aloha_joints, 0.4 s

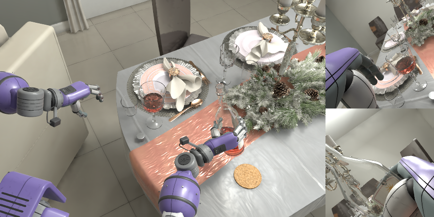R joints 40 69 -11 88 141 41 -2, 607 -601 954, 100 -4 -9, -1 -94 33, 50, tips 16 13 123, 21 78 124, 4 77 125, -13 80 121. L joints 127 10 -78 113 43 -85 74, 499 -150 1009, 30 -15 -94, -84 43 -34, 56, tips 15 -11 124, 23 -82 125, 6 -82 126, -10 -40 66. Torso joints 312. Camera -66 -569 1785, 61 19 -77, 28 -96 -1
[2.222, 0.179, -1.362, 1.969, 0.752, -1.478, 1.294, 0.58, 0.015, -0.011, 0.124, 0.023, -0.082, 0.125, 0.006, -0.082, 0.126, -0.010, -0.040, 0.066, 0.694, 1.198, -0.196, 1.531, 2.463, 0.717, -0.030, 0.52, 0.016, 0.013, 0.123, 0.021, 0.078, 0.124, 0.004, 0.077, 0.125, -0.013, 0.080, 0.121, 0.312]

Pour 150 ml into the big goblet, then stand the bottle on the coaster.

[2.221, 0.181, -1.362, 1.973, 0.751, -1.479, 1.295, 0.58, 0.015, -0.011, 0.124, 0.023, -0.082, 0.125, 0.006, -0.082, 0.125, -0.010, -0.040, 0.065, 0.557, 1.218, -0.051, 1.431, 2.580, 0.713, 0.137, 0.36, 0.019, 0.056, 0.110, 0.021, 0.052, 0.118, 0.004, 0.063, 0.121, -0.012, 0.074, 0.121, 0.312]
